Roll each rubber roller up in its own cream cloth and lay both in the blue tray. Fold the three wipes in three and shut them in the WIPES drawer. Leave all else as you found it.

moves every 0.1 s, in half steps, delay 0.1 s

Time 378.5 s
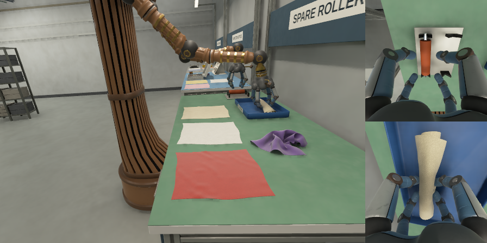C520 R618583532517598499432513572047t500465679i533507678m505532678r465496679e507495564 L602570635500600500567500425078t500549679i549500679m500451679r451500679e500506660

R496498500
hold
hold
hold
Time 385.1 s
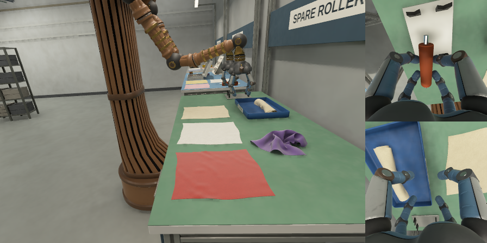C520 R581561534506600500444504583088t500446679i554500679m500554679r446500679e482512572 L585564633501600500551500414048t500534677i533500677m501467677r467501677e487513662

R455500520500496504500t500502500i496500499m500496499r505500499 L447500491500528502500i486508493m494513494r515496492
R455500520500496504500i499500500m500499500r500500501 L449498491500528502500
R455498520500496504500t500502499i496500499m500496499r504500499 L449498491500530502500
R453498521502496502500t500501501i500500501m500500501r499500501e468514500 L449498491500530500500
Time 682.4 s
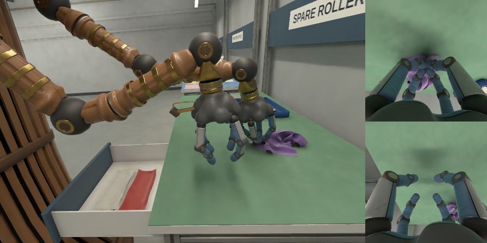C520 R525569372514599499574490567064t500458679i542500679m500542679r458500679e417536378 L569583419528595513414518548008t500515676i512500676m500488676r489500675e457511459

L484494499
hold
hold
hold
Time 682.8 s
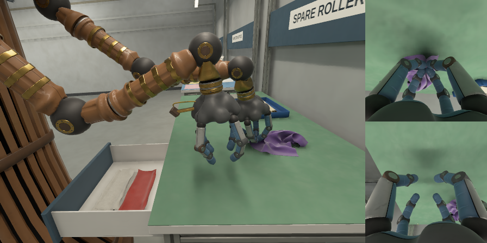C520 R525569372514599499574490567064t500458679i542500679m500542679r458500679e417536378 L566582418528595513414518548008t500515676i512500676m500488676r489500675e455514461

hold
L492498498
L486498497500502500500
L482498495498504500500
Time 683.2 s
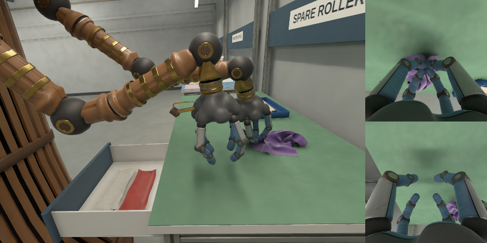C520 R525569372514599499574490567064t500458679i542500679m500542679r458500679e417536378 L565582418528595513414518548008t500515676i512500676m500488676r489500675e455514461

L478498495498504500500
L474500495498504500500
L472500493498504500500
L468500494498506502500
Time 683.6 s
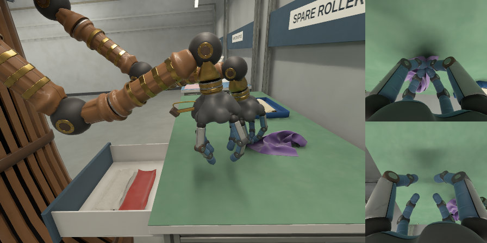C520 R525569372514599499574490567064t500458679i542500679m500542679r458500679e417536378 L561582417528595511416519551008t500515676i512500676m500488676r489500675e452518463

L464500496498506502500
L464498498498506502500t500497499i496500498m500504498r503500499
L464500498498506502500
L464500500496506500500t500496498i494501496m500506496r505500497
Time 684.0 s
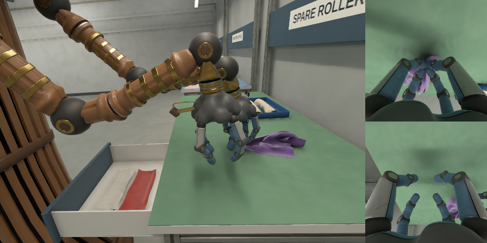C520 R525569372514599499574490567064t500458679i542500679m500542679r458500679e417536378 L554582416528596508418519554007t500515677i512499676m500488676r489500675e446523466

L464500502496506500500t500494497i492501495m500508495r507499496
L462500502498508502500t500496498i493501496m500507496r505499497
L462500504500510504500t500497499i496501498m500504498r502499499
L464500506500510504500r502500499
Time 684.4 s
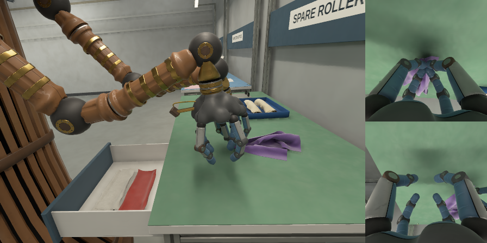C520 R525569372514599499574490567064t500458679i542500679m500542679r458500679e417536378 L546582416527596504421520558006t500514677i512499676m500488675r490500675e440529469

L462500506500508504500t500498499m500503498r501499499
L462498510500508504500r502499499
L463498512500510506500
L465500512500510504500t500496498i494501497m500506497r504500498
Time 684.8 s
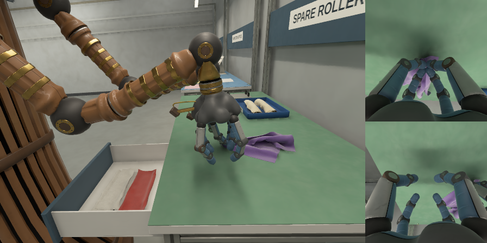C520 R525569372514599499574490567064t500458679i542500679m500542679r458500679e417536378 L539582417525597503424518563007t500514677i512499676m500488676r489500675e434534471

L465500514500510504500t500495497i492501496m500508496r506500497
L467500514500510504500t500497499i496501498m500504499r502500499e485508517
L469500516500508504500i495501498m500504499r503499499
L469500516500508504500i496501498r502499500
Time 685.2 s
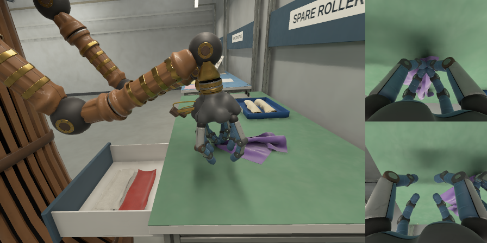C520 R525569372514599499574490567064t500458679i542500679m500542679r458500679e417536378 L530582421523597500430516569007t500514677i512499676m500488676r490501675e429537474

L471498516500510504500r503499499
L473498519500510504500i495501497
L475498521502510506500t500496498
L475500523502510506500
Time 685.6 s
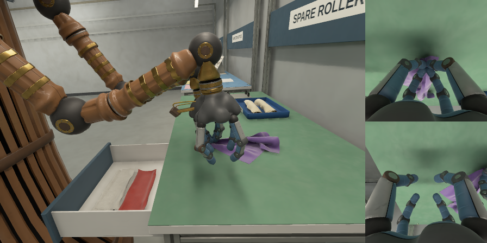C520 R525569372514599499574490567064t500458679i542500679m500542679r458500679e417536378 L524582425520598499435514574007t500514678i512499677m500488677r490501676e424540477

L475500525500508504500
L475498529500508504500
L477498529500508504500
L481500527500508504500
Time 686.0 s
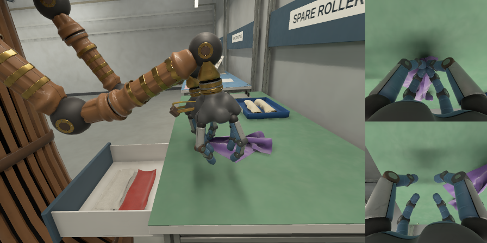C520 R525569372514599499574490567064t500458679i542500679m500542679r458500679e417536378 L519583431517599498440512579006t500514677i512499677m499488677r490500676e419542479

L485500527502508502500
L487498525502506502500
L487498519500506502500
L491498516500504502500
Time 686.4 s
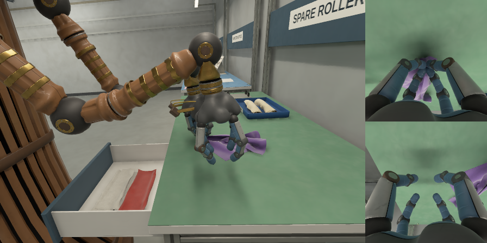C520 R525569372514599499574490567064t500458679i542500679m500542679r458500679e417536378 L517583436515599497443511582006t500514677i512499677m499488677r490500676e415544481

L493498514502502502500
hold
hold
hold
hold
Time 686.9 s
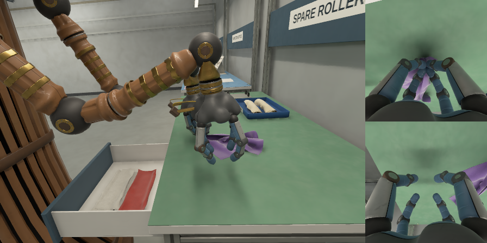C520 R525569372514599499574490567064t500458679i542500679m500542679r458500679e417536378 L515583439514599497445510583006t500514677i512499677m499488677r490500676e414544481

R498498500500496500500
R500498500500490500500
R500498502498486500500
R500498502498482502500
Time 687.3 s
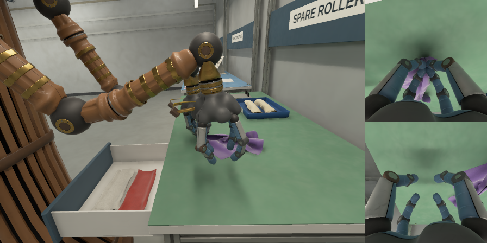C520 R525569372514599500572491569064t500458679i542500679m500542679r458500679e418536378 L515583439514599498445510583006t500514677i512499677m500488677r490501676e414544481

R500500502498480502500
R502500504498476500500
R502498506498472500500
R502498506498470502500
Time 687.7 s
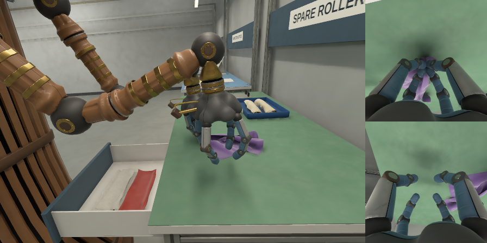C520 R526569373513599500558493581064t500458679i542500679m500542679r458500679e419536377 L515583439514599498445510583006t500514677i512499677m500488677r490501676e414544481

R504500506498470502500
R504500506498470502500i501500500m500501500r499500500
R505498510498468502500
R505498510496466500500
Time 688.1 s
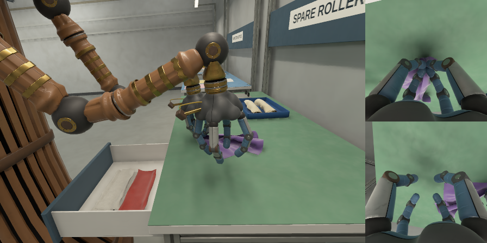C520 R527569375510599501537495593064t500458679i542500679m500542679r458500679e421535376 L515583439514599498445510583006t500514677i512499677m500488677r490501676e414544481

R504500508496468500500
R505502510498468502500
R507500510498468502500
R507500510498468502500
